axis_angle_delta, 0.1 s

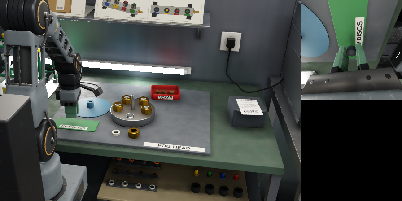R 383 6 65, 1 1 -100, -99 -14 -1, 21. Base. Camera -670 -404 698, 88 11 -47, 14 -99 3

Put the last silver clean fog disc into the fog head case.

position: 1.3 -5.5 1.3; rotation: -0.98 0.21 -0.01 0.3; gripper: 1.5
base: 0.0 0.0 0.0
